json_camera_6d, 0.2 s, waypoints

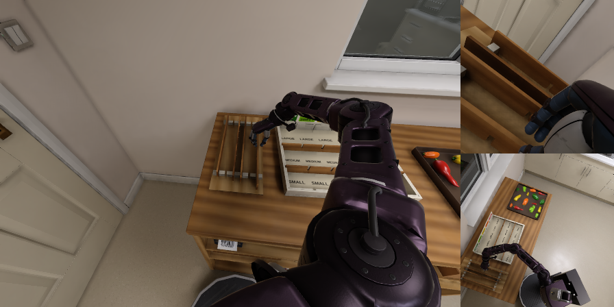R 116 -39 720, -1 74 67, -99 -8 7, 11, tips 13 27 105, 18 51 105, 4 52 106, -11 52 103, -23 54 92. Base. Head -34 49. Camera 584, 0 -66 -75
{"arm": {"position": [0.116, -0.039, 0.720], "rotation": [-0.108, 0.664, -0.740, -0.994, -0.080, 0.074], "gripper": 0.011, "thumb": [0.013, 0.027, 0.105], "index": [0.018, 0.051, 0.105], "middle": [0.004, 0.052, 0.106], "ring": [-0.011, 0.052, 0.103], "little": [-0.023, 0.054, 0.092]}, "base": [0.000, 0.000, 0.000], "head": [-0.600, 0.851]}

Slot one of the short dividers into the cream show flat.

{"arm": {"position": [0.116, -0.032, 0.729], "rotation": [-0.108, 0.664, -0.740, -0.994, -0.079, 0.074], "gripper": 0.012, "thumb": [0.012, 0.027, 0.105], "index": [0.018, 0.052, 0.105], "middle": [0.004, 0.052, 0.106], "ring": [-0.011, 0.052, 0.103], "little": [-0.023, 0.054, 0.092]}, "base": [0.000, 0.000, 0.000], "head": [-0.600, 0.851]}
